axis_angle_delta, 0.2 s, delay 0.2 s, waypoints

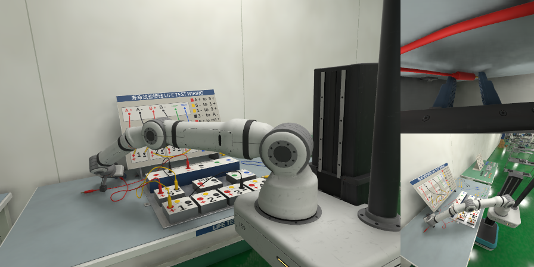R 425 -757 16, -38 -73 -56, 89 -45 -1, 35. Base. Camera 478 441 421, -38 -91 -19, -91 40 -7

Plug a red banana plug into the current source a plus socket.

position: 0.0 0.0 0.0; gripper: 0.0
base: 0.0 0.0 0.0
